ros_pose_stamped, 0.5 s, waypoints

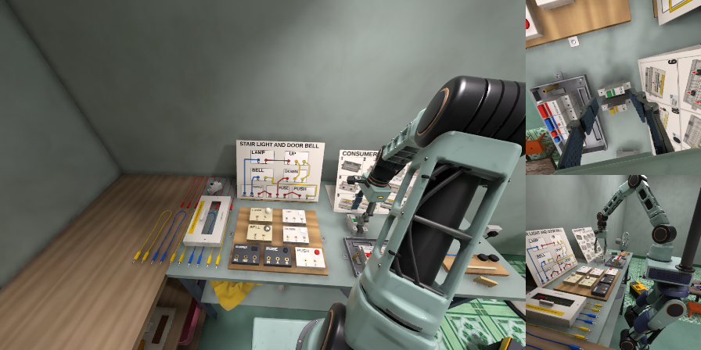R 474 -237 103, 1 0 -100, 100 2 1, 65. Base. Camera 5 139 696, 76 4 -65, 5 -100 0
pose: {position: {x: 0.4740, y: -0.2374, z: 0.1032}, orientation: {x: 0.698, y: 0.716, z: 0.001, w: 0.004}}
gripper: {position: 0.0651}
base: {forward: 0.0000, left: 0.0000, turn_left: 0.000}

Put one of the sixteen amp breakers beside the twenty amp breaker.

pose: {position: {x: 0.4777, y: -0.2372, z: 0.0607}, orientation: {x: 0.701, y: 0.713, z: 0.001, w: 0.004}}
gripper: {position: 0.0606}
base: {forward: -0.0001, left: -0.0002, turn_left: 0.000}
